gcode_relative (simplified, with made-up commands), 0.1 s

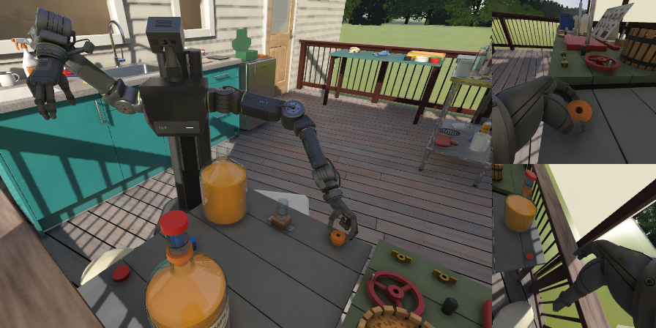R 540 -176 425, 0 0 -100, 100 0 0, 81, tips 13 -11 103, 20 89 104, 5 90 105, -8 34 56, -18 32 51. L 621 583 37, 61 -34 -71, -49 -87 -1, 38, tips 12 -10 104, 20 -61 105, 5 -61 105, -9 -35 47, -18 -35 42. Base. Camera 1178 267 637, -86 3 -51, 3 100 1

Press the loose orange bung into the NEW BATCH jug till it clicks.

T2 G91 G1 X0.0 Y0.0 Z0.0 A-0.3 B0.1 C0.2 S22.8
